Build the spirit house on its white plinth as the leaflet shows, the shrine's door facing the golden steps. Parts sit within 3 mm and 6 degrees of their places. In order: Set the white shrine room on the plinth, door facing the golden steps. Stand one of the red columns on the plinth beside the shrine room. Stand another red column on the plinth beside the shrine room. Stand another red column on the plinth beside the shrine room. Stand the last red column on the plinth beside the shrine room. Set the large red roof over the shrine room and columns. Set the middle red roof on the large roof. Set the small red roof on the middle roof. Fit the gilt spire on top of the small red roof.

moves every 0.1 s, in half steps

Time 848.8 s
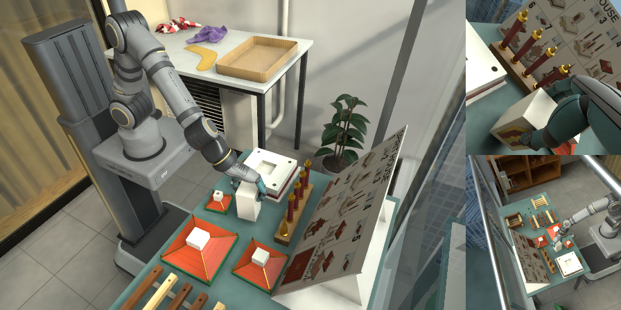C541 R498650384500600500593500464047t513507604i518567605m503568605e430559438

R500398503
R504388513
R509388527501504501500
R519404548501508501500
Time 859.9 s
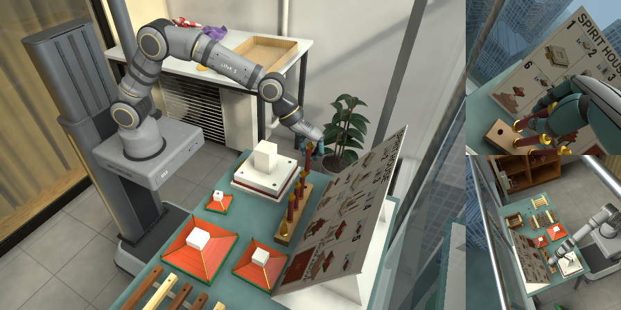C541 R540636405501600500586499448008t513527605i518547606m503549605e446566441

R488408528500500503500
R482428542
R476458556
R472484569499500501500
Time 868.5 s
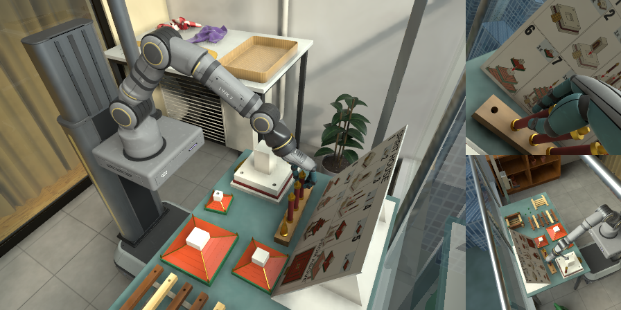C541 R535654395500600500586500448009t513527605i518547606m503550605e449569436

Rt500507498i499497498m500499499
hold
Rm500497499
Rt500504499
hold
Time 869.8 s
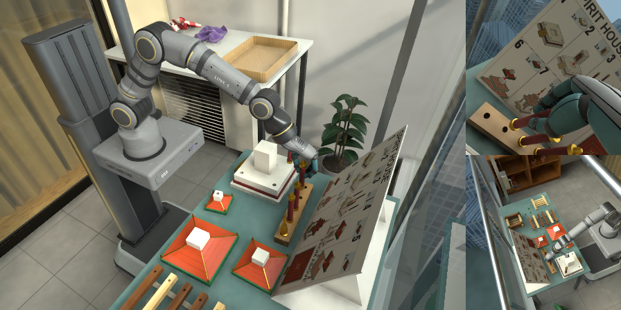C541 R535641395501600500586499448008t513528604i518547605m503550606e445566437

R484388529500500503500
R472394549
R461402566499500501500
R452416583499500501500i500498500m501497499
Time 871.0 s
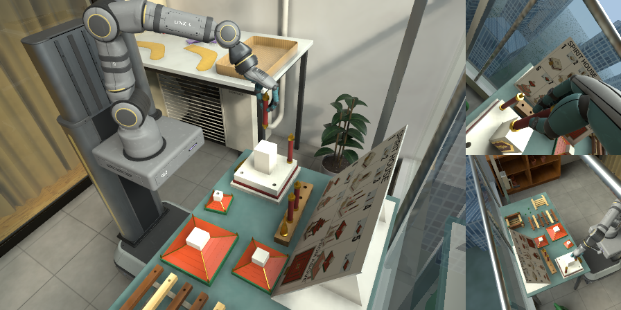C541 R512616435498600496586500448007t513529604i518547605m504550605e412554450

R469578555
R481594532
R490602515
R494598506
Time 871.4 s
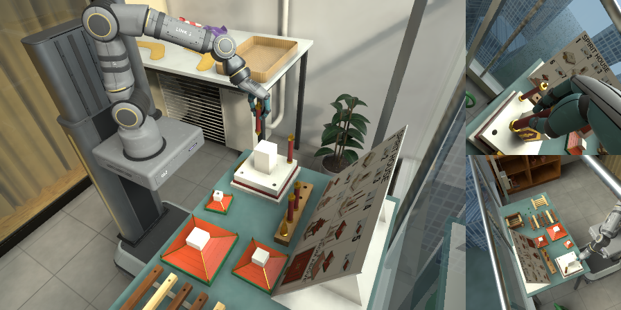C541 R508629442497600495586500448007t513529604i518547605m504550605e412554451

R499586501
R500566500
R500548500
R499528499
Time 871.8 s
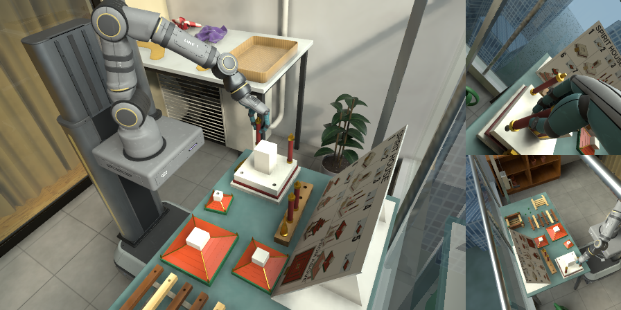C541 R508641442497600496586500448007t513529604i518547605m504550605e418555451

hold
hold
hold
hold
R500500497497500500500
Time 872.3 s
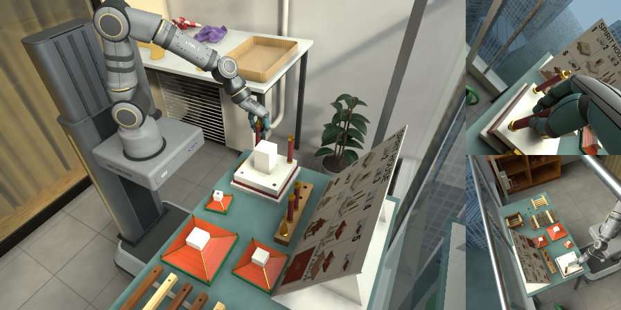C541 R508643442497600496586500449007t513529604i518547605m504550605e419555451

R500502497493500496500
R500506497492500494500
R500510500
R500512500
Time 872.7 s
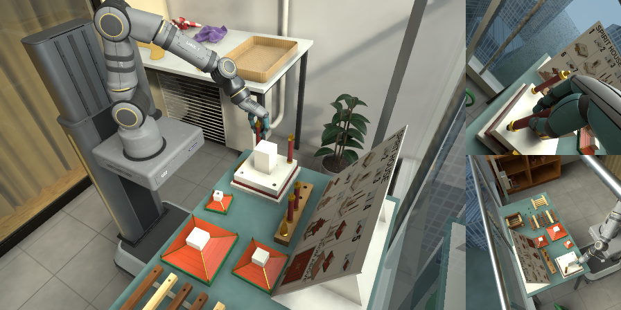C541 R508644442499600492586496449007t513529604i518547605m504550605e419555451

R501514499
R500514497
R500514497
R499514499
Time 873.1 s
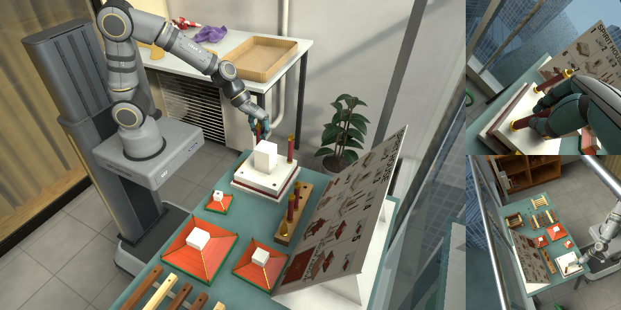C541 R508646442500600492586496449007t513529604i518547605m504550605e420555451

R499514499
hold
hold
R500502497
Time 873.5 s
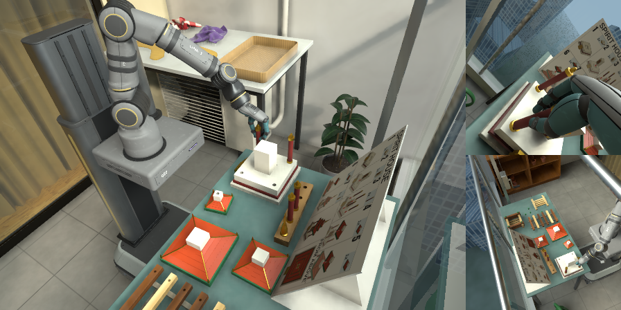C541 R508648442500600492586496449007t513529604i518547605m504550605e421555451

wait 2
Rt500504499i500499500
Rt500501500m500499500
Rt500499500i500501500m500501500
Rt500499500m500502500
Rt500498500i500502500m500502500
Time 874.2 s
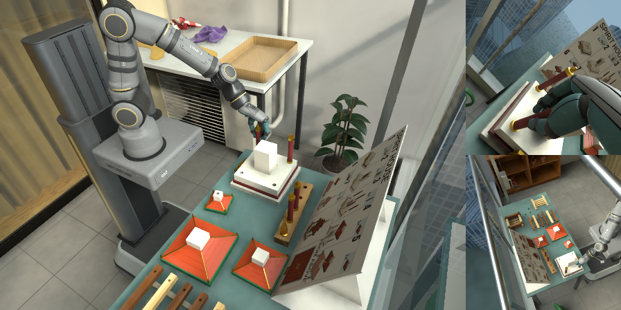C541 R508648442500600492586496449010t513527604i518548605m504552606e421555451

Rt500498500i500503500m500503500
Rt500495500i500508500m500505500
Rt500493500i500510500m500507500
hold
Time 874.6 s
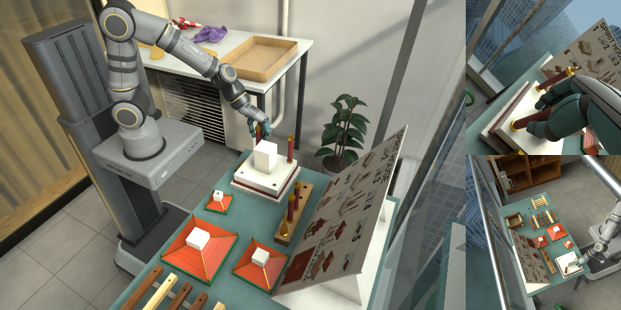C541 R508648442500600492586496449023t512521605i518556605m504558606e421555451

Ri500505500
hold
hold
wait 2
R501484499
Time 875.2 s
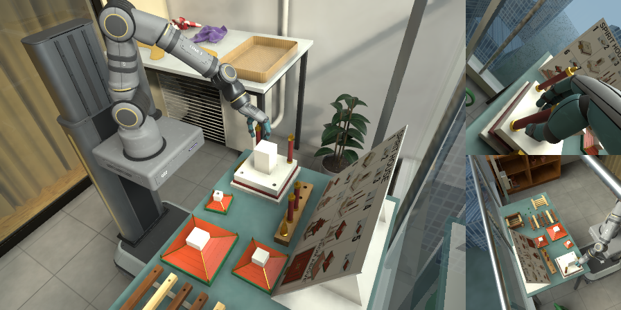C541 R508648442500600492586496449028t512519604i518560605m504560606e421555451

R501466499
R501440499
R500418497
R503400492
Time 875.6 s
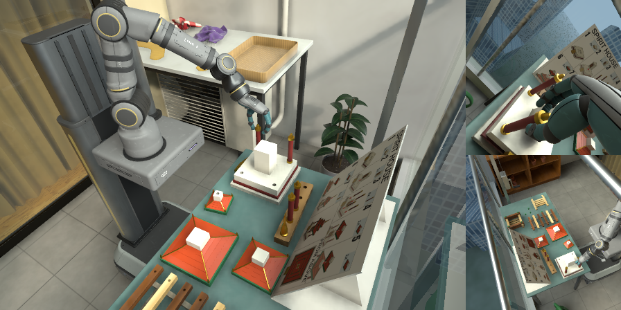C541 R508638442500600492586496449028t512519604i518560605m504560606e417555451

R506394483
R512406466
R521426447503500500500
R530454421504500501500
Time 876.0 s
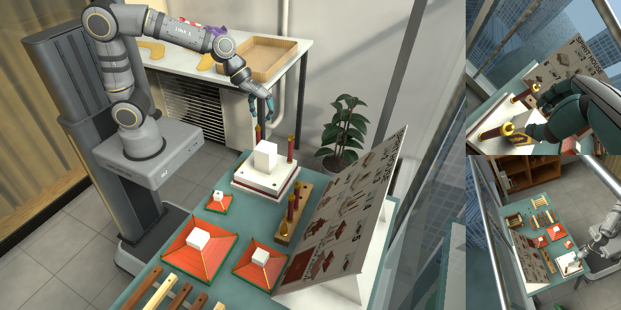C541 R510624436500600492586496448028t512519604i518560605m504560606e412554451

R540478397504500501500
R546500381506500500500
R549516372
R550528368504500499500
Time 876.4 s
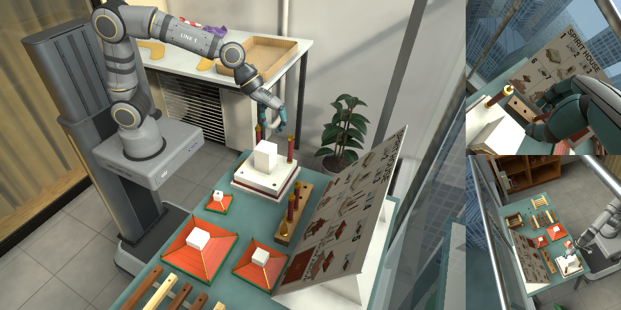C541 R518624419499600495586498448028t512519604i518560605m504560606e419555449

R549538366504500499500
R547544368504500499500
R546548372504500499500
R543548383504500499500
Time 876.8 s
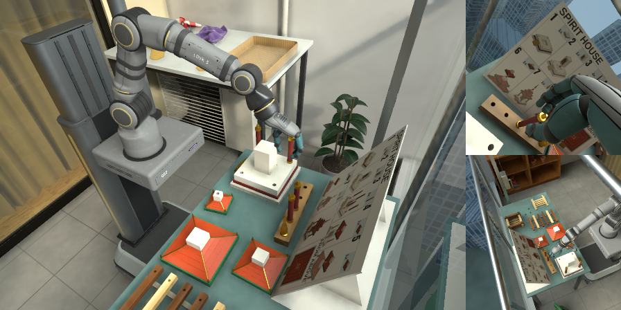C541 R525631398499600498586500448028t512519604i518560605m504560606e432559442

R537544397
R528536420e550534460
R519526442501500499500
R512516466
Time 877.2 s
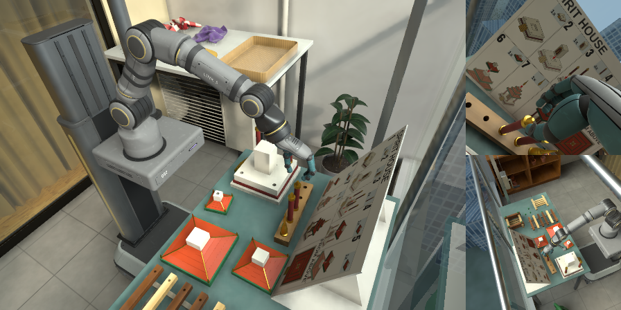C541 R530637386499600500586500448028t512519604i518560605m504560606e441564435

R506508483
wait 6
R500498500
hold
hold
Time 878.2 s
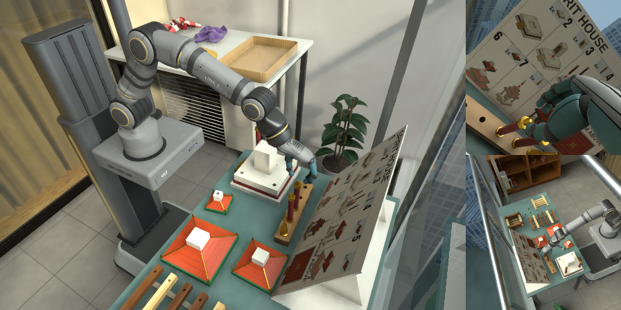C541 R530637385500600500586500448028t512519604i518560605m504560606e443565434

R499512499
R496528499501500499500
R496550499
R499564499t500503500i500497500m500496500
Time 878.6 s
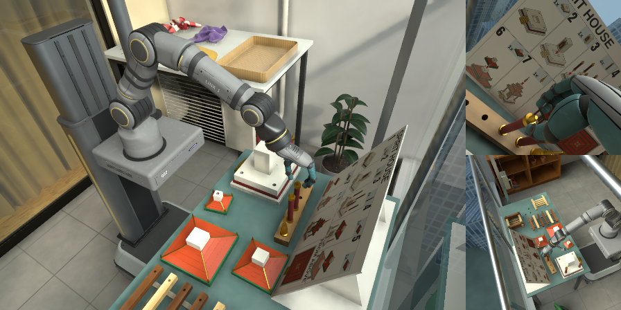C541 R530642385500600500586500448028t512519604i518560605m504560606e443566433

R500570500t500506500i500495500m500494500
R500566500i500495500m500494500
R500552500t500505500i500495500m500494500
R499538499t500504500i500495500m500494500
